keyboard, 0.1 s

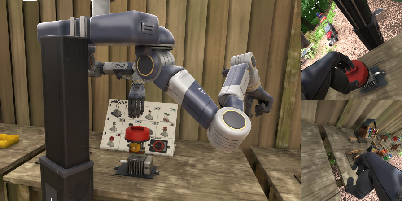R 410 222 892, 0 100 0, 87 0 49, 11, tips 17 29 107, 18 66 108, 6 44 74, -10 40 66, -21 39 59. L -74 270 1083, 0 100 -2, 9 2 100, 34, tips 15 -23 124, 22 -72 125, 4 -72 126, -12 -72 121, -28 -74 109. Base. Camera 533, 1 18 98, 100 -3 0

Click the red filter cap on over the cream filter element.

L> a8 r7 w17 q4
